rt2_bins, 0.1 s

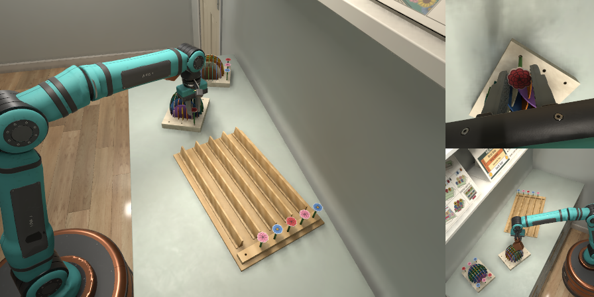R 605 489 102, 0 0 -100, -85 -53 0, 29. Base. Camera 636 -415 792, 7 70 -71, 100 -8 2

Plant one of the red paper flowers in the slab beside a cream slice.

0 128 128 125 128 128 128 190 128 128 128
